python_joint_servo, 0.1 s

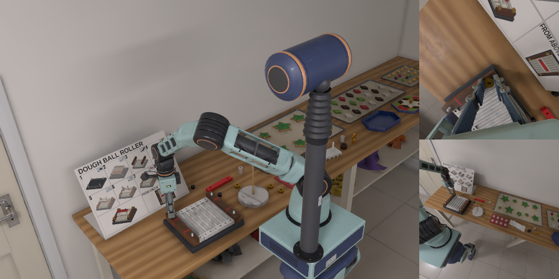R joints -57 53 -43 94 46 52 110, 507 245 82, 0 1 -100, 90 -43 0, 26. Torso joints 449. Base. Camera -659 923 1210, 68 -52 -52, -64 -77 -6
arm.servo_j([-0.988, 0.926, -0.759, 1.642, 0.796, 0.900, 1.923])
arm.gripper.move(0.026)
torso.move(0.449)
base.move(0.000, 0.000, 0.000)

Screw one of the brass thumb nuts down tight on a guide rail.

arm.servo_j([-0.992, 0.929, -0.765, 1.645, 0.802, 0.900, 1.952])
arm.gripper.move(0.013)
